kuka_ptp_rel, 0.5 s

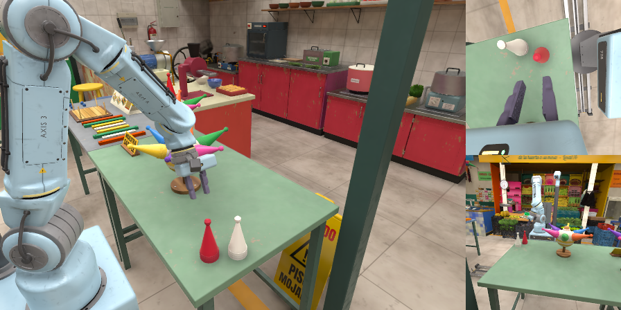R joints 34 9 41 133 -53 58 -72, 384 -55 1017, -1 -37 -93, -100 1 0, 30. Torso joints 510. Camera 94 -589 1421, 55 71 -44, 79 -62 -1

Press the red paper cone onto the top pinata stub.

PTP_REL {A1 0.61, A2 1.24, A3 -1.34, A4 0.82, A5 -1.66, A6 -2.19, A7 1.21}
